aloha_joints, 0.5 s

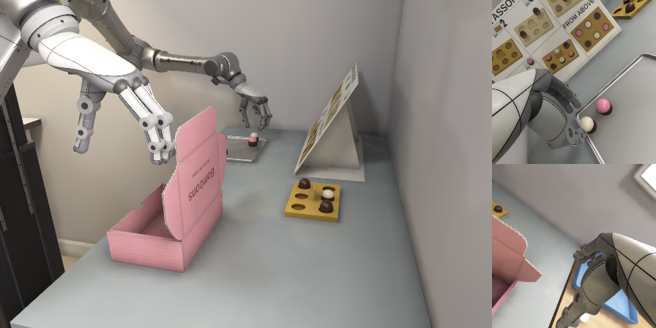R joints 16 27 -10 144 20 -115 33, 491 -276 268, 0 0 -100, 100 0 0, 104, tips 9 -10 133, 25 112 135, 7 113 135, -11 113 131. L joints -15 53 1 109 52 -49 0, 466 540 63, 3 0 -100, -98 18 -3, 36, tips 14 -24 134, 26 -77 136, 7 -76 135, -11 -44 71. Torso joints 833. Base. Camera 773 -688 431, -25 89 -38, 97 26 -2
[-0.266, 0.933, 0.015, 1.909, 0.902, -0.855, 0.004, 0.35, 0.014, -0.024, 0.134, 0.026, -0.077, 0.136, 0.007, -0.076, 0.135, -0.011, -0.044, 0.071, 0.276, 0.471, -0.179, 2.515, 0.354, -2.015, 0.585, 1.00, 0.009, -0.010, 0.133, 0.025, 0.112, 0.135, 0.007, 0.113, 0.135, -0.011, 0.113, 0.131, 0.833, 0.000, 0.000, 0.000]

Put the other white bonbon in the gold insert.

[-0.251, 0.899, -0.021, 1.858, 0.879, -0.820, -0.024, 0.35, 0.015, -0.024, 0.134, 0.026, -0.078, 0.136, 0.007, -0.076, 0.135, -0.011, -0.044, 0.072, 0.276, 0.471, -0.179, 2.515, 0.354, -2.015, 0.584, 1.00, 0.009, -0.010, 0.133, 0.025, 0.112, 0.135, 0.007, 0.113, 0.135, -0.011, 0.113, 0.131, 0.833, 0.000, 0.000, 0.000]
